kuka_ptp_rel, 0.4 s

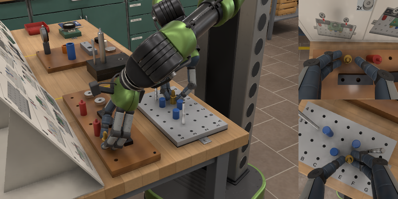R joints -49 -4 88 25 -45 108, 381 125 38, 39 5 -92, 20 -98 3, 10, tips 0 -14 145, 12 14 147, -12 13 146. L joints 2 21 55 47 -79 44, 636 137 40, 40 -17 -90, -40 -92 0, 28, tips 0 23 146, 12 -22 147, -12 -22 146. Torso joints 816. Base. Camera 1001 628 468, -63 -61 -48, -68 73 -3

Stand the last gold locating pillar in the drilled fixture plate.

R: GRIP(17.5)
R: SET_thumb({thumb_x 0.0, thumb_y -6.4, thumb_z 0.8})
R: SET_index({index_x 0.0, index_y 6.5, index_z 0.9})
R: SET_middle({middle_x 0.0, middle_y 5.9, middle_z 0.9})
L: PTP_REL {A1 0.00, A2 0.04, A3 -0.06, A4 0.00, A5 0.01, A6 -0.01}
L: GRIP(11.7)
L: SET_thumb({thumb_x 0.0, thumb_y -6.5, thumb_z 0.0})
L: SET_index({index_x 0.0, index_y 6.2, index_z 0.1})
L: SET_middle({middle_x 0.0, middle_y 5.8, middle_z 0.3})
